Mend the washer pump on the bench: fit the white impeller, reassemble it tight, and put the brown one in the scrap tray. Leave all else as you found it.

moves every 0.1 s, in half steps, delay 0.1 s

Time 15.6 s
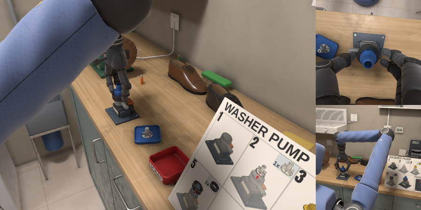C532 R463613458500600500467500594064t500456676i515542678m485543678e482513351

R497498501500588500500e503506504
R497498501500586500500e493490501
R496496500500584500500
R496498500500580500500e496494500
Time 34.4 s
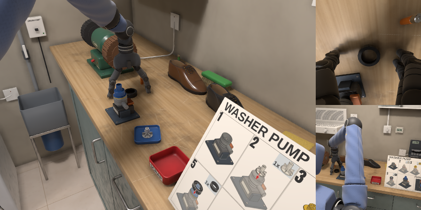C532 R468631495500600500596500527152t500410677i515585680m485584680e440496391

Rt500499500
R499490502t500506499i500494499m500493499
R499472502t500511499i500489500m500488500
R498448499t500511499i500489499m500489499
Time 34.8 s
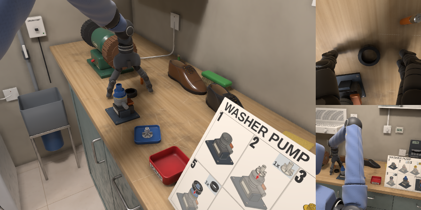C532 R468630495500600500596500527150t500413677i515585679m485585679e440495391

R498424499t500510500i500489500m500489500
R497406501t500507500i500489500m500489500
R497398501t500506500i500488500m500488500
R496402494500504500500t500506500i500488500m500489500
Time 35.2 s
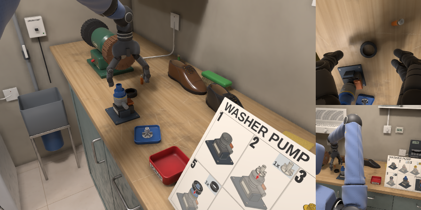C532 R468613495500600500596500527123t500425677i515571678m485570678e433488386

R495410478500514500500t500507500i500488500m500489500
R493428461498524499500t500507500i500488500m500488500
R490456448498532499500t500508500i500488500m500488500
R489478445499536497500t500509500i500488499m500488500
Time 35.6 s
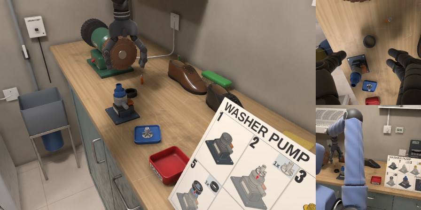C532 R467596489501600500599499515100t500433677i515556678m485557678e430481376

R489492445498536499500t500509499i500488493m500488494
R489496445498534499500t500509500i500488488m500488489e526494457
R491498446498534499500t500509500i500487484m500487483e540502455
R489498445498536499500t500510499i500496492m500493490e544506457
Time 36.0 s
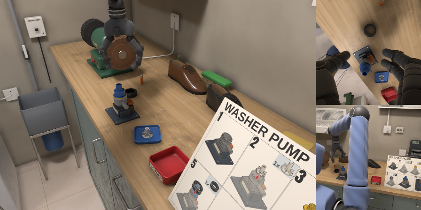C532 R465595477502600500599498488073t500444677i515539669m485540670e436478364

R488498447499536497500t500512493i500497494m500497493e534504459
R488500447497534496500t500512487i500498497m500498497
R487504446498534499500t500512484
R488520452498532499500t500510493m500498499
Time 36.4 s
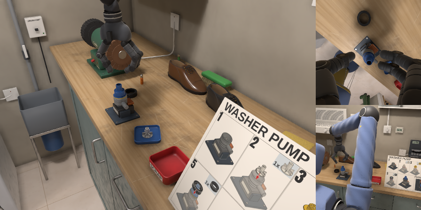C532 R464595465503600499592496462052t500460667i515534660m485534660e442478354

R493550465498522499500t500498502m500499500
R496570482498512499500t500499500
R496566496t500501498i500497499m500498499
R496548500t500508496i500494498m500494498
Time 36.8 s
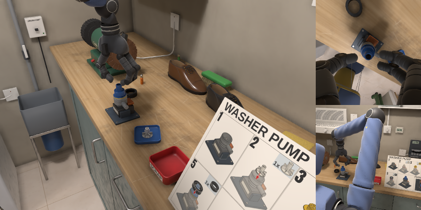C532 R463607458504600498586496449048t500463663i515533660m485533660e450483353

R496532500t500502496i500501500m500501500
R496520500t500500498i500502501
R496510500
Rt500499500
